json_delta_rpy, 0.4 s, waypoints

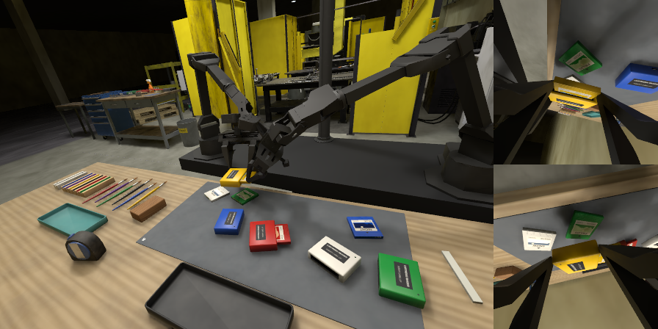R 334 -125 936, 62 15 -77, -20 98 4, 59. L 365 -61 938, 10 -65 -75, 98 18 -3, 56. Camera 830 245 1232, -74 -51 -43, -51 85 -13

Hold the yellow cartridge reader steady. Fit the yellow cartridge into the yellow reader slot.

{"right": {"position": {"x": -4.1, "y": -0.6, "z": -0.2}, "rotation": {"roll": 0.0, "pitch": 0.0, "yaw": -0.1}, "grip": 0.74}, "left": {"position": {"x": -3.2, "y": -1.1, "z": 0.2}, "rotation": {"roll": 1.0, "pitch": -0.8, "yaw": -0.7}, "grip": 0.70}}
